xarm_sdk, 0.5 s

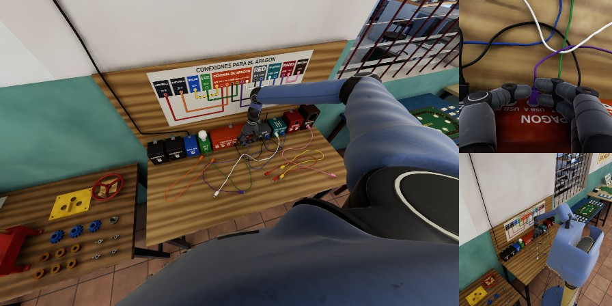R 731 -382 38, -8 13 -99, -1 99 13, 7, tips 0 -18 158, 15 8 160, -15 14 160. Base. Head -20 54. Camera 122 -33 885, 55 -20 -81, -34 -94 0
arm.set_servo_cartesian([731.4, -381.8, 38.0, 172.4, -4.3, -178.6])
arm.set_gripper_position(37)
arm.move_thumb(0.0, -18.4, 158.5)
arm.move_index(15.2, 7.7, 159.8)
arm.move_middle(-15.2, 13.7, 160.2)
base.move(0.0, 0.0, 0.0)
head.move(-20.0, 54.1)

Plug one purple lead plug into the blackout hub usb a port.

arm.set_servo_cartesian([729.2, -380.8, 38.1, 172.7, -5.6, -179.5])
arm.set_gripper_position(0)
arm.move_thumb(0.0, -8.3, 152.7)
arm.move_index(15.2, -0.4, 154.9)
arm.move_middle(-15.2, 5.1, 155.0)
base.move(0.3, 0.0, 0.0)
